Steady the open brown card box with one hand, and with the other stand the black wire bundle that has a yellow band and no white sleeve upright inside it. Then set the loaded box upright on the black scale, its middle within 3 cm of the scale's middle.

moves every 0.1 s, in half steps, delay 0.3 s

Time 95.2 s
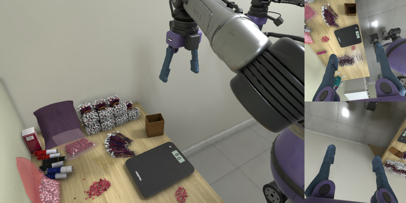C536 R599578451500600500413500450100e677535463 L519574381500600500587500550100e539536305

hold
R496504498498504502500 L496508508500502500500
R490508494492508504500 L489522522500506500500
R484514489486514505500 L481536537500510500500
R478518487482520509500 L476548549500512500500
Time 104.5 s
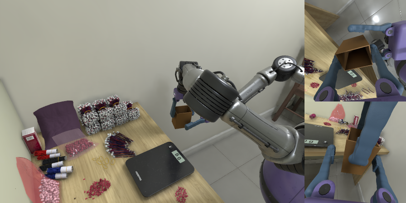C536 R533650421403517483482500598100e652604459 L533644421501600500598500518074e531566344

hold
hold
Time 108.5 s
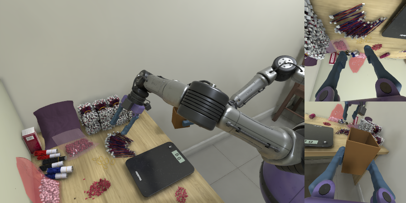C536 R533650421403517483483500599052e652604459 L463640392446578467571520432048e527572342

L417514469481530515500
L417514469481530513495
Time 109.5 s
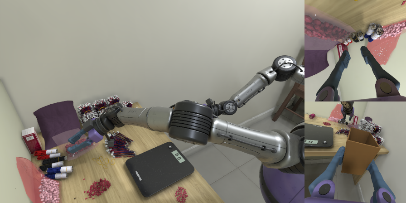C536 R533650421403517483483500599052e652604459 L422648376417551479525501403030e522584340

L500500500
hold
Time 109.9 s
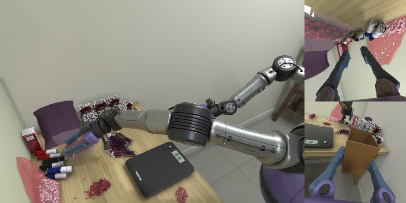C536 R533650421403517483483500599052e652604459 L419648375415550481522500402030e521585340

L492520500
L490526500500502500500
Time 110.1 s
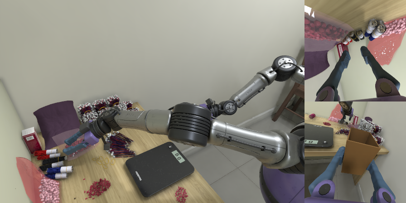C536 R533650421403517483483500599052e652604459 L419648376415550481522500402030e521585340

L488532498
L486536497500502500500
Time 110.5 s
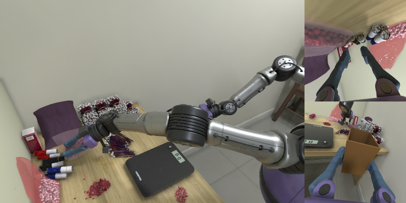C536 R533650421403517483483500599052e652604459 L417653375415550481521500402030e521588342

L490518498
L488512498
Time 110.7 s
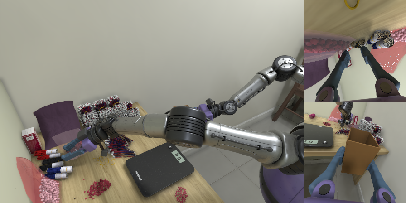C536 R533650421403517483483500599052e652604459 L416657375415550482521500402030e520591343

L488510498
L488508498
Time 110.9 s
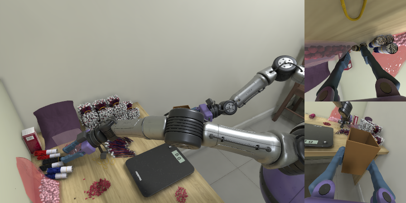C536 R533650421403517483483500599052e652604459 L415659375415550483520500402030e519593344

L492504500
hold
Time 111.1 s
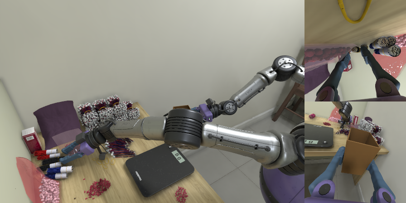C536 R533650421403517483483500599052e652604459 L413660375415550483520500402030e519594345

hold
L500500500500500500469
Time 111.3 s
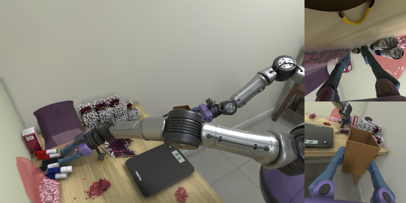C536 R533650421403517483483500599052e652604459 L412661374415550483520500402030e519595346

hold
hold
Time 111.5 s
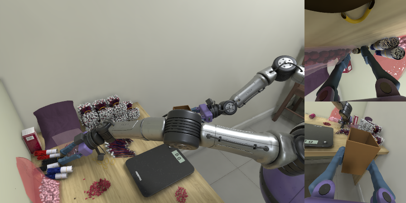C536 R533650421403517483483500599052e652604459 L412661375415550483520501402030e519596346

hold
hold
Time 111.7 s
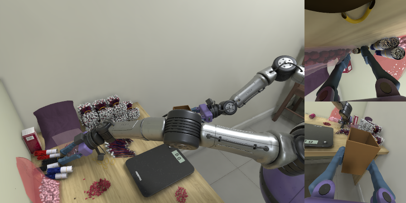C536 R533650421403517483483500599052e652604459 L412661375415550483520501402030e519596346

hold
hold
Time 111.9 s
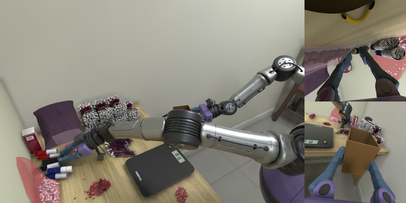C536 R533650421403517483483500599052e652604459 L412661375415550483520501402020e519596346

hold
hold
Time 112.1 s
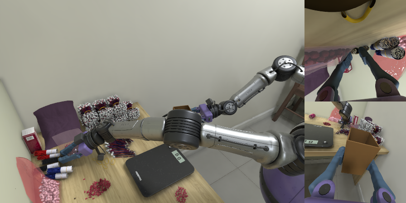C536 R533650421403517483483500599052e652604459 L412661375415550483520501402019e519596346

hold
hold
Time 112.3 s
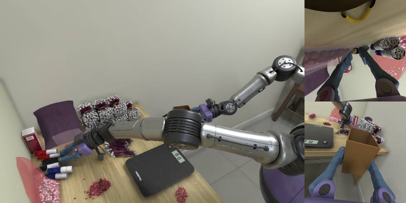C536 R533650421403517483483500599052e652604459 L412661375415550483520501402019e519596346

hold
hold
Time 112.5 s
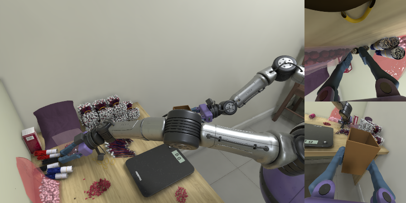C536 R533650421403517483483500599052e652604459 L412661375415550483520501402019e519596346

hold
L506480500
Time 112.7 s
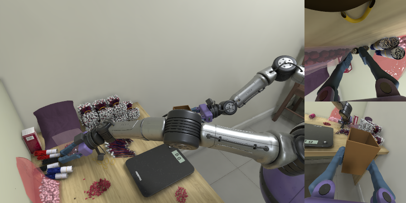C536 R533650421403517483483500599052e652604459 L412661375415550483520501402019e519596346

L512456502
L524436507504496498500
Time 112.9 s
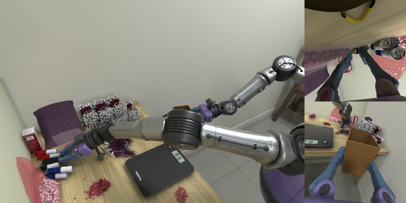C536 R533650421403517483483500599052e652604459 L412661375415550483520501402019e519596346

L538428511508492494500
L553426518514486491500
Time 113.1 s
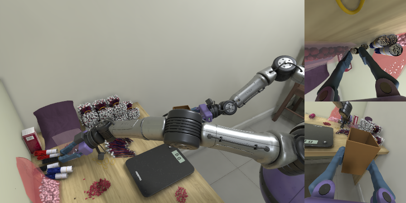C536 R533650421403517483483500599052e652604459 L413658375415550483520500402019e519594345

L567428523521480487500
L571428527523476483500
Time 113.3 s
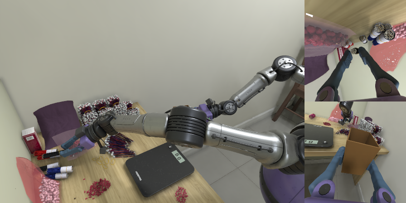C536 R533650421403517483483500599052e652604459 L416651376416551483521502402019e520590342

L571430527523476483500
L573436527523476483500
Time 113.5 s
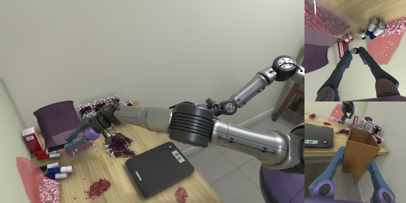C536 R533650421403517483483500599052e652604459 L422643378419556482527508404019e522584338

L575440529523476483500
L575448529523476483500
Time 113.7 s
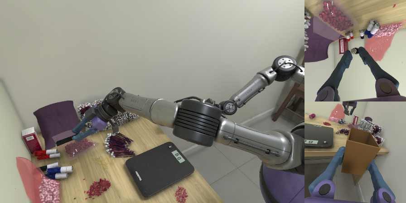C536 R533650421403517483483500599052e652604459 L430635381424562480536514408019e524579336

L575456529525476483500
L575466529525476483500e516472497
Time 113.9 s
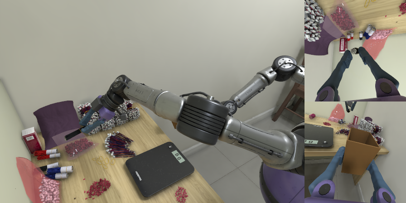C536 R533650421403517483483500599052e652604459 L438628383430569479545519413019e526575334

L573470529523476483500
L575476529523478483500
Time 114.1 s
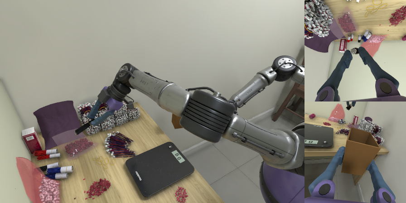C536 R533650421403517483483500599052e652604459 L447622386436574480554524419019e528572333

L575486529525478483500
L573492529525476483500
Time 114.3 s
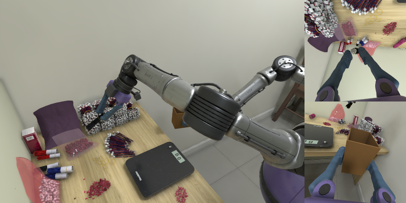C536 R533650421403517483483500599052e652604459 L455619390443580482562528427019e529569333

L573496531525476483500
L575498531523478485500
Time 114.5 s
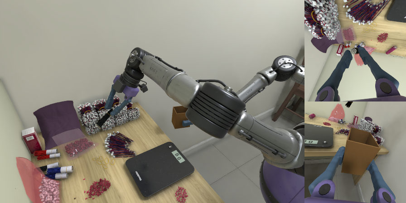C536 R533650421403517483483500599052e652604459 L463616393449585484569530434019e531567332

L575498529523478483500
L573498529525476483500
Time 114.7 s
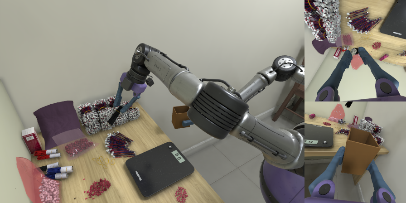C536 R533650421403517483483500599052e652604459 L471616396456589488577531444019e531566331

L571500529525476483500
L573500529525478483500
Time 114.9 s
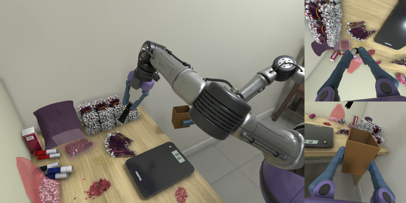C536 R533650421403517483483500599052e652604459 L479615399462592493583531454019e532565330

L573498529523478483500
L573498529523478483500
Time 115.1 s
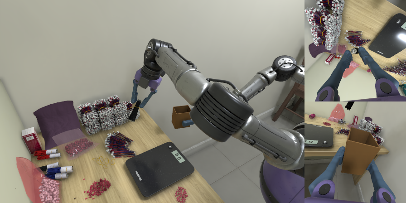C536 R533650421403517483483500599052e652604459 L487615402468595498589529465019e532565328

L573498531525478483500
L573498529525478483500
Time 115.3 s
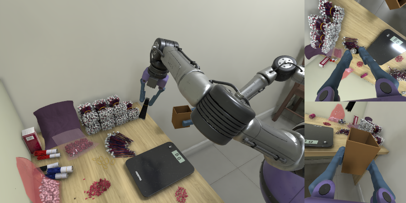C536 R533650421403517483483500599052e652604459 L496615406474596505593527475019e532565327

L573496529523478483500
L573496531523478485500
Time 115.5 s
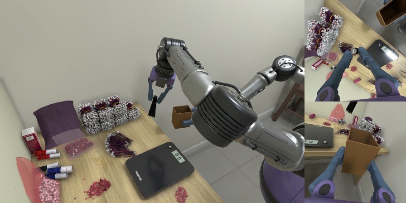C536 R533650421403517483483500599052e652604459 L504615409479597511596522485019e533565325

L571498531525478485500
L565498526523480485500
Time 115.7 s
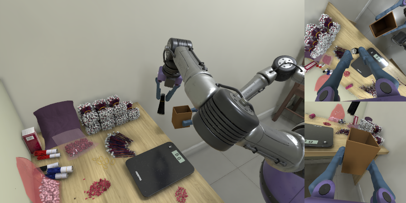C536 R533650421403517483483500599052e652604459 L512615412484597518598517495019e533566323

L555498522519482487500
L543498518514486489500
